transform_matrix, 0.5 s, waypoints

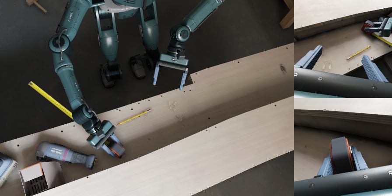R 738 -325 37, 70 44 -57, 53 -85 0, 40. L 583 -59 180, 67 -39 -64, -53 -84 -5, 97. Camera 998 -440 1241, -33 24 -91, 35 93 12
right matrix: 0.480 0.529 0.699 0.738 0.299 -0.848 0.437 -0.325 0.825 -0.001 -0.566 0.037; gripper: 0.040
left matrix: 0.521 -0.533 0.667 0.583 -0.370 -0.845 -0.387 -0.059 0.770 -0.045 -0.637 0.180; gripper: 0.097

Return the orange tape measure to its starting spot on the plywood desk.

right matrix: 0.480 0.530 0.699 0.738 0.299 -0.848 0.437 -0.325 0.825 0.000 -0.566 0.037; gripper: 0.062
left matrix: 0.520 -0.533 0.667 0.583 -0.369 -0.845 -0.387 -0.059 0.770 -0.045 -0.636 0.180
